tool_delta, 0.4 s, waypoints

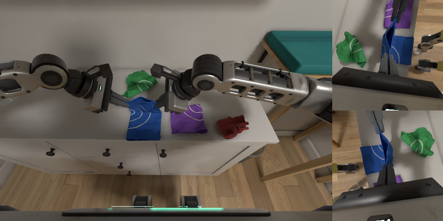R -23 362 290, -53 81 25, 3 -28 96, 2. L -141 363 292, 54 81 23, -1 28 -96, 3. Base. Head 0 54. Camera 1285, 0 81 58, 100 0 0

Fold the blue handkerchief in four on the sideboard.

R495472508493499495498 L495528508507500505497
